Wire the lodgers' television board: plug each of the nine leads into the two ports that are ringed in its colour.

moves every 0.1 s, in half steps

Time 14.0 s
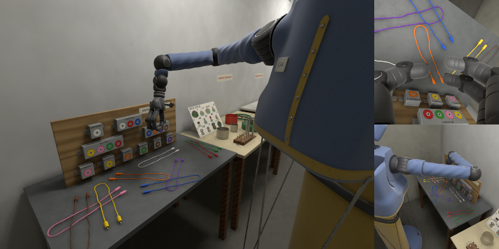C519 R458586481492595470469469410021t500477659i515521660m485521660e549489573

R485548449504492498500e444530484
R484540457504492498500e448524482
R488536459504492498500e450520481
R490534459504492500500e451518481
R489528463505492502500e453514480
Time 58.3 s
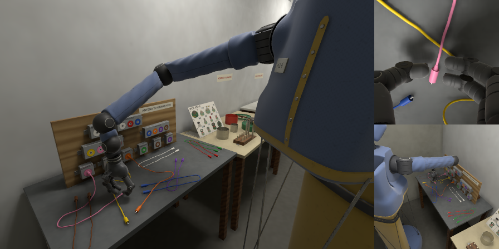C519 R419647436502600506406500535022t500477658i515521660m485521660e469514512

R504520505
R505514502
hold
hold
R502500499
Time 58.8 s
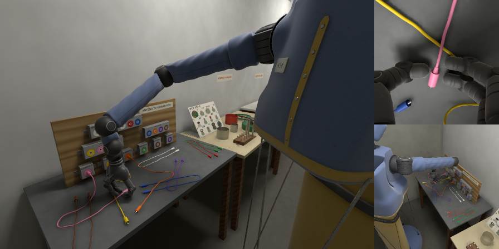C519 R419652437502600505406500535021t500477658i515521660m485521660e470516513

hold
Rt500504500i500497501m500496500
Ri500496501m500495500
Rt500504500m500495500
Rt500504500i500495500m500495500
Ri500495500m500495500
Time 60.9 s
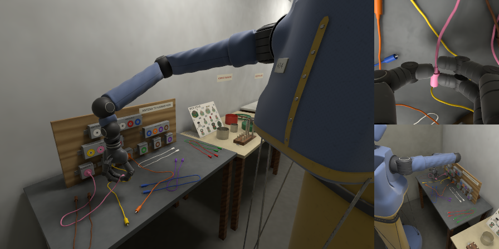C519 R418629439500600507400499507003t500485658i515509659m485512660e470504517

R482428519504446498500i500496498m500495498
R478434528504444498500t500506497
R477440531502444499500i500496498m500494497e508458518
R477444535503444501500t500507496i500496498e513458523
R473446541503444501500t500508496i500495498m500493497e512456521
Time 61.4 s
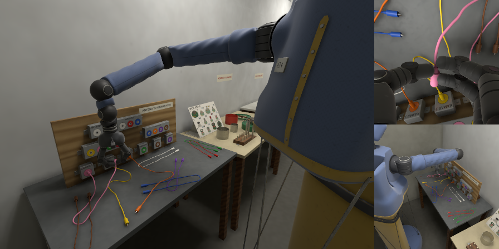C519 R412615447496600508408500461002t500485659i515508659m485512660e472491522

R468450546503446501500e510448517
R462456551503448501500t500509495i500495497m500492497e513446518
R453474555503454501500t500510494i500494497e511466519
R447498557503462501500m500491496e508496512
R446512554501478502500e503506505
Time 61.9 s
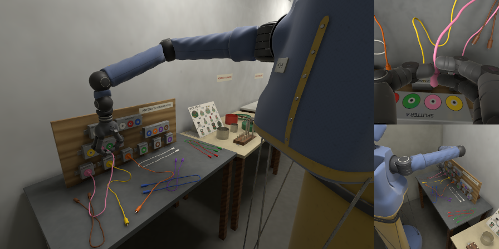C519 R399608463492599508436501423001t500485659i515507659m485512660e475481527

R450520545t500511493i500493496m500490495
R464520532
R476514520t500512492i500493496m500489495
R489504510
Rt500513492i500492496
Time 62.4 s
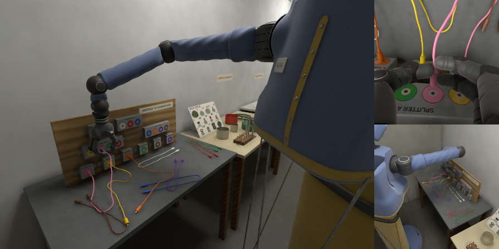C519 R391612470492599507437501423001t500485659i515506659m485512660e475483526

R504496498
R504496498501500502500t500515491i500492495m500488494
hold
Rt500516490i500491495m500487494
R498496501
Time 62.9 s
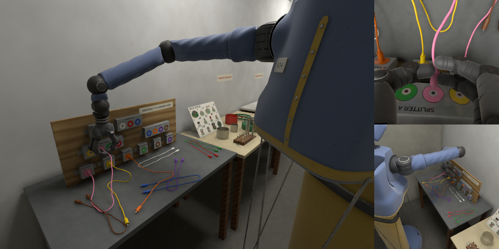C519 R391612470491599508437500423000t500486660i515506659m485512660e475483526

R495494504503500501500t500516489i500490494m500485493
R495494504t500517488i500489493
R495494503501498502500
R495496504t500518488i500489493m500484492
R494496507
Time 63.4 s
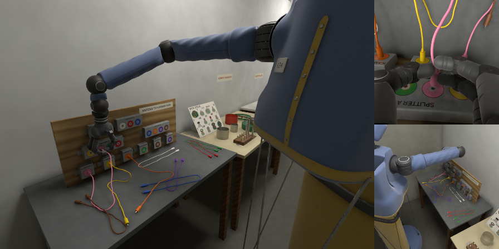C519 R389612472490599508437500422000t500486660i515505659m485512660e475483526

R493496508t500519486i500488492m500483491
R492496506
R489496510
R489498510t500520486i500487492m500482491
R487498510t500521485
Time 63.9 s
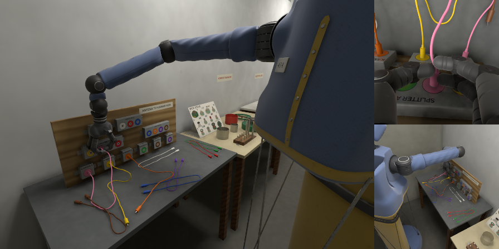C519 R387612473490599508437500422000t500486660i515504659m485511660e474483526

R489498510
Rt500522484i500487491m500481490
hold
R495496504t500523483i500486490m500480489
R498496501
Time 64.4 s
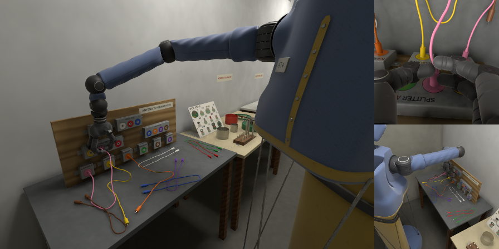C519 R387612473490599509437500422000t500486660i515504659m485511660e474484525

R500496500
Rt500524482i500485490m500479489
hold
Rt500525481i500484489m500478488
Ri500485489m500479488
Rt500517487i500492493m500486492
Rt500503495i500507498m500499497
Rt500492498i500516501m500509500
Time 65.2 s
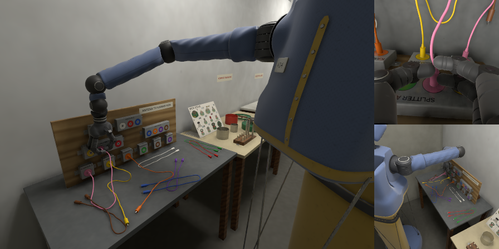C519 R387612473490599509437500422000t500486660i515506659m485512660e474483526

Rt500490499i500517501m500511501
Rt500490500i500514502m500511502
Rt500496500i500506500m500504500
R503496497i500501500
R505494496t500501500m500499500
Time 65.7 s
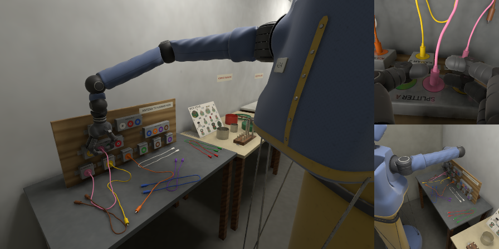C519 R386612474490599508437500422023t500476658i515523660m485522660e474483526

R513478490i500499500
R527460478
R554460455500498500500
R575470434500492500500
R573484424500472500500
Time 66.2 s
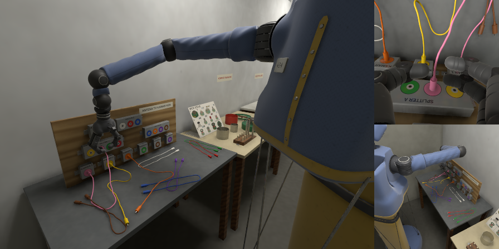C519 R396605465489599508439500421022t500477658i515522660m485521660e477481529

R559494422497452499500
R547506425497438497500
R542512428497432497500e489488485
R540514433497430497500
R538512439497430497500
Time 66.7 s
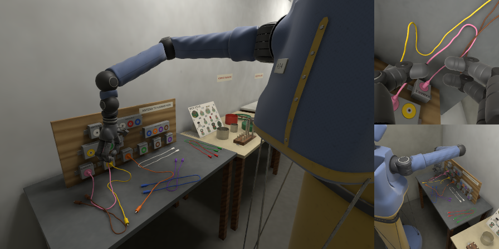C519 R408606447488599501484499401022t500477658i515522660m485521660e475479526

R537514441497428497500e490504489
R537514441497426497500e487504486
R535514442497426497500e485502483
R534518445497428497500e482504475
R532516445499426498500e478502473
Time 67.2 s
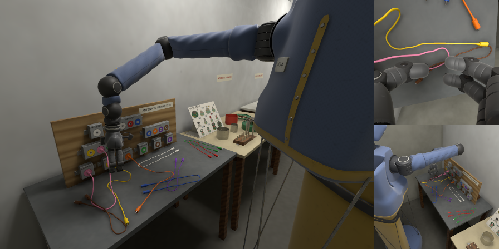C519 R417611431493599492550497414022t500477658i515522660m485521660e471479521

R532512445499426498500e474500463
R534514445498426496500e470498454
R537522446500426496500
R532520445501426497500
R531524444501428497500
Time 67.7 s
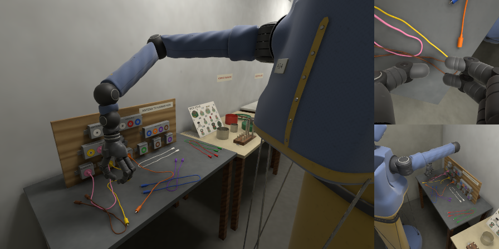C519 R425617416503600491594494466022t500477658i515522660m485521660e462479508

R534532445501430497500e463506434
R533540447501430497500e462506427
R527552454501434497500
R522564468502438499500
R513564481500450500500
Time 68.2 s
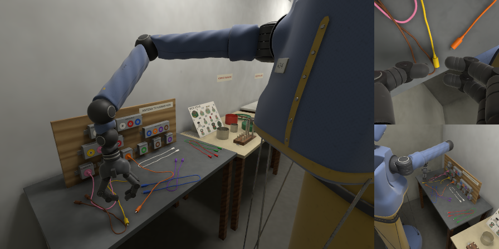C519 R433629403510599496595491530022t500477658i515522660m485521660e453482489

R507562492500462500500
R504554498500480500500
R504540498501494502500e498540490
R502520499e503528501
R504504498e502514504
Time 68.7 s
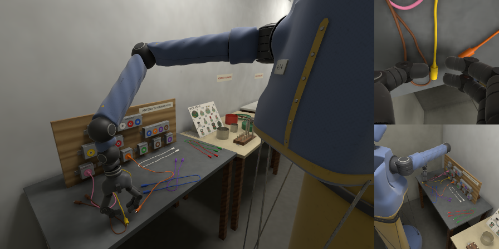C519 R434644402511599499585491551022t500477658i515522660m485521660e451491483

hold
hold
hold
R502498499
hold
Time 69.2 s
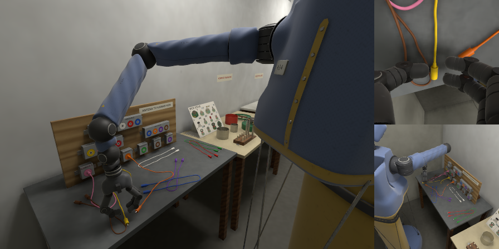C519 R434644402511599499586491551022t500477658i515522660m485521660e451491483

R500498500
hold
R502498499
R504498498
hold
R501502506502498499500
R495510518503498497500
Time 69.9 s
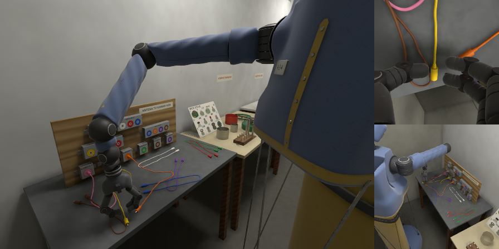C519 R434644402511599500585491551022t500477658i515522660m485521660e451491483

R493518523502498495500
R493524523e501514497
R498524514e500518496
R502520504e502526499
R507516492e503534501
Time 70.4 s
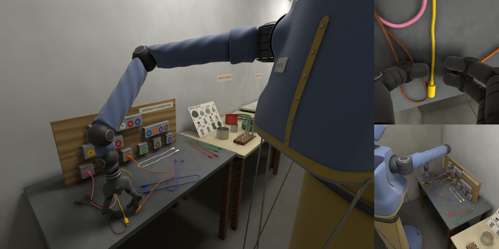C519 R433651407514599501584488552022t500477658i515522660m485521660e451495483

R508502483500500500500e504532498
R511500477e501526493
R512500473e497520484
R513500472
R512498474
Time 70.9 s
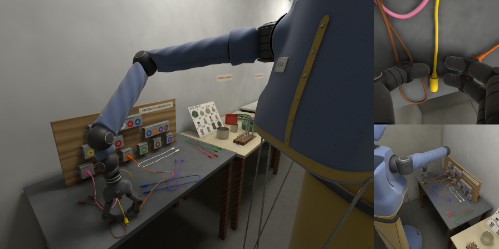C519 R434651402514599501585488552021t500478658i515522660m485521660e451500482

R509500482t500499502
hold
R502500499
hold
hold
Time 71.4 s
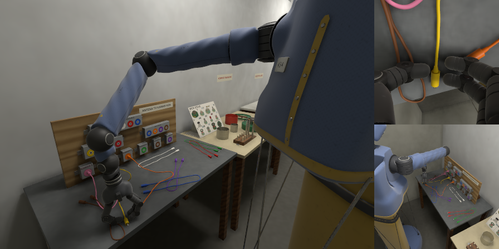C519 R435651400513599500585488552020t500478658i515522660m485521660e451500481

R502502499t500498502
R502504499
Rt500497502
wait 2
Rt500503501i500495500m500495500
Rt500504501
Ri500495500m500495500
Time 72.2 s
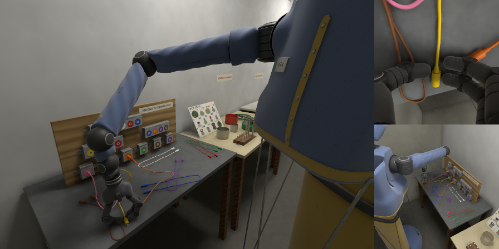C519 R435651400513599500585489552015t500480658i515519660m485518660e451500481

Rt500503500i500495500m500495500
Rt500498500i500495500m500495500
Ri500495500m500495500
Ri500495500m500495500
Rt500499501i500495500m500501500
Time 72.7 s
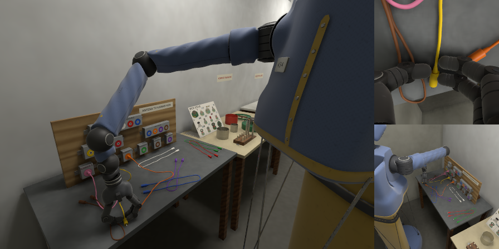C519 R435652400513599500585489552009t500480657i515512660m485511660e451500481

Ri500495500m500502500
Ri500495500m500502500
Ri500495500
Rt500501501i500500499m500499500
Rt500510497i500494496m500492496
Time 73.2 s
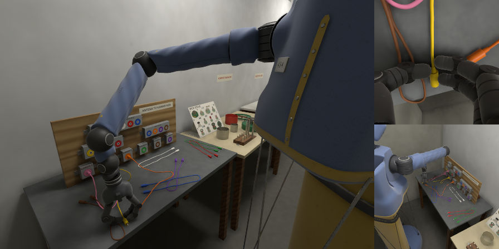C519 R435652400513599500585488552006t500480657i515505660m485513660e451500481

Rt500518491i500488492m500485492
Rt500516492
Rt500516491i500489494m500486493
Rt500517491i500490494m500485493
Rt500517490i500490494
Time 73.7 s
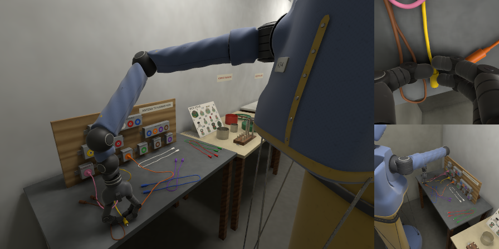C519 R435652400513599500585488552000t500483658i515502658m485511659e451500481

Rt500518489i500489493m500484492
Rt500519489i500488493m500483492
Rt500519488i500488492
hold
Rt500520487i500487491m500482491
hold
R503488501t500521486i500486490m500481490
R503468501
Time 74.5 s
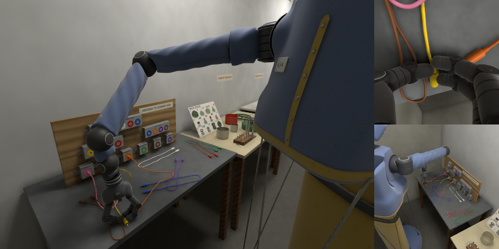C519 R435651400514599500585488552000t500484658i515501659m485511660e451500481

R503442501503510501500t500522485i500486490m500480489
R501422502501526502500t500519488i500488492m500483491
R495416509499542503500t500516491i500491494m500485493e515460551
R489420514497554503500t500515491m500486493
R482432519499562503500t500517489i500489492m500484492
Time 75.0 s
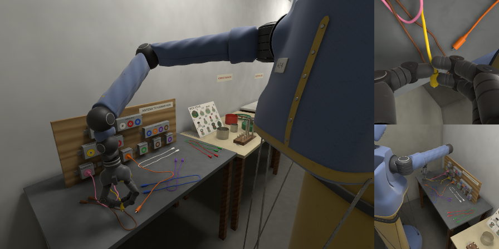C519 R434635401511599497594490531000t500484659i515501660m485511660e454490492

R474440525500566504500t500520487i500487491m500482490
R470450531500566504500t500522485i500485489m500480489
R469458534500566504500t500524483i500484488m500479487e525490550
R468466537502568504500m500478487
R467470537503570505500
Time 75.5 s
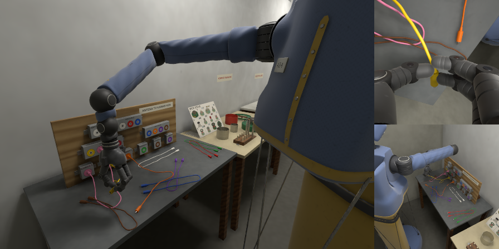C519 R425620411502600492593495464000t500485659i515501660m485511661e461487507

R467474539503570505500
R467476539504568505500
R467476539504568505500e509494514
R467478539506570504500
R465478538506570504500
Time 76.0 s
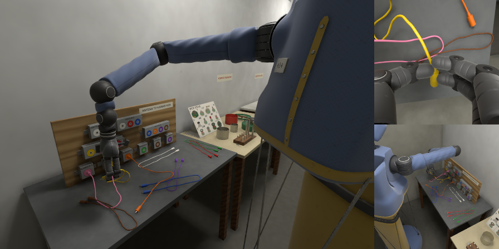C519 R417615421494600495558500418000t500485659i515501660m485511661e466486514

R466480540506570504500
R464480541508570503500
R465480543507570501500e493494490
R464480541507568501500
R461482544507566501500e487480482
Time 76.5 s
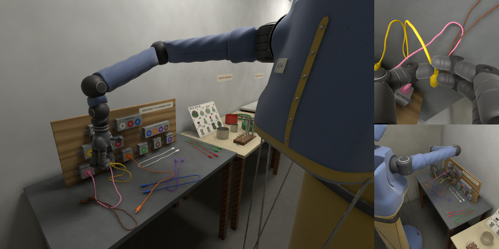C519 R405609434493600506489506401000t500485660i515501660m485511661e465486513

R458482548506566499500
R457482551508564498500e483464473
R455490554508560498500e480466467
R446496556506556499500
R446510556504540498500
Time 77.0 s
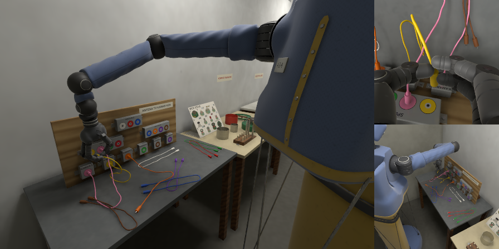C519 R393607449501599514437511423000t500485660i515501660m485511661e462479508

R447522553502520499500
R454522543
R468518530e486486474
R484508514e487478477
R495498503
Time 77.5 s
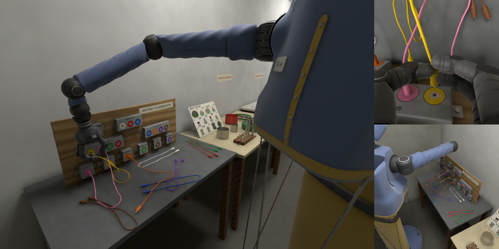C519 R382612459503599514430512430000t500485660i515501660m485511661e459479503

Rt500522484i500485489m500479488
Rt500519487i500487491m500482490
R502496499501500502500t500516490i500490493m500485492
Rt500513492i500493495m500487494
R500494500502498504500
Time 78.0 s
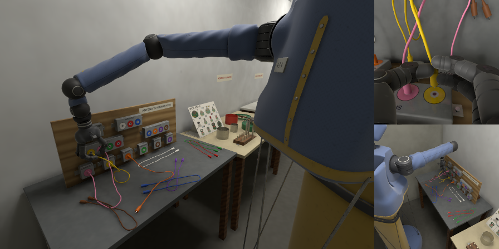C519 R382613460502599514430512430000t500484660i515501660m485511661e459479503

R499494503504498505500
R497494503504498505500
R495494504504498505500
R494494505
R494494505
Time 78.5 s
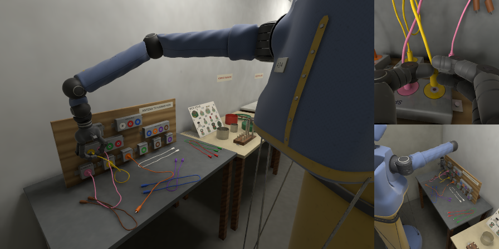C519 R380612461498598518431512429000t500484660i515502660m485511661e459478503

R494496507
R493496508
R491496509t500514491i500491494m500486493
R488498512t500517489i500489492m500485491
R488498512t500519487i500487491m500483490
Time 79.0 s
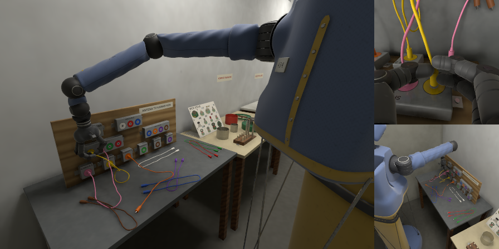C519 R378612463498598518431512429000t500484660i515502660m485510661e459478503

R486498513t500521486i500486490m500481489
R488498512t500523484i500484489m500479488
Rt500525483i500483488m500478487
R494498507t500524482
R499498503
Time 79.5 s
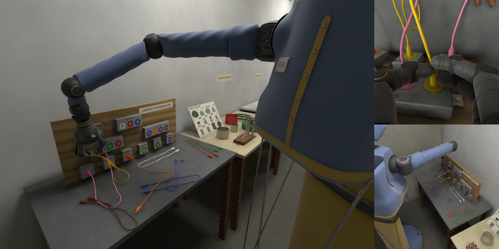C519 R377612463498598518431512429000t500484660i515501660m485510661e459479502

R501498502
hold
hold
Rt500524483i500485488m500479487
Rt500515489i500495493m500488492
Rt500501497i500511498m500502497
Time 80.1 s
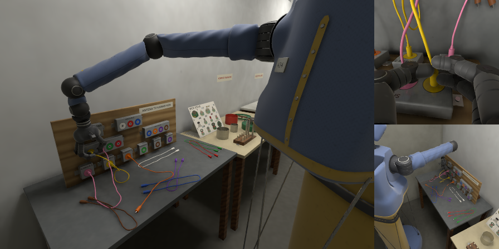C519 R378612463498598518431512429000t500484659i515502659m485511661e459479503

Rt500493500i500520500m500510499
Rt500492501i500519501m500511500
Rt500492501i500514502m500510501
Rt500496500i500505501m500504501
Rt500500499
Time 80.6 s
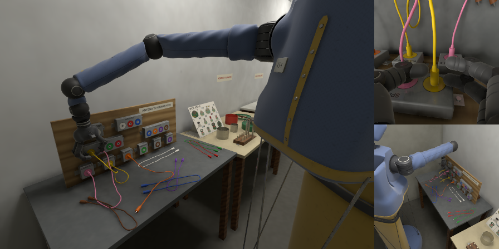C519 R377612464498598518431512429024t500476659i515523660m485522660e459479503

R507488492i500499500
R514472483m500499500
R531460472
R563462460500498500500e509478515
R591472464500492500500e520480533
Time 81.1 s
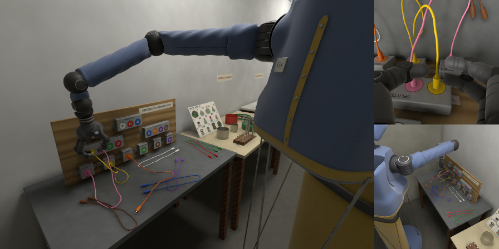C519 R387605457497598518432511428022t500477658i515522660m485521660e461474506

R606484501500480500500e543484568
R610492542497470499500e559494589
R609500564497464497500e574498602
R602502568497462499500e578500598
R599506567499458498500e584506596
